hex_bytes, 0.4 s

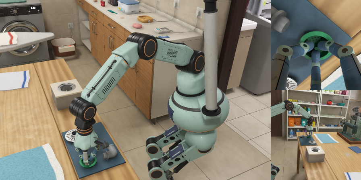R -172 798 774, 1 100 1, -84 1 -55, 10, tips 0 -13 147, 11 7 147, -11 6 146. Base. Camera 831, 1 51 86, 100 -3 0

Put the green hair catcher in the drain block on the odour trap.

7FF803811800800800EE08008008008008008007F580C80C800800800
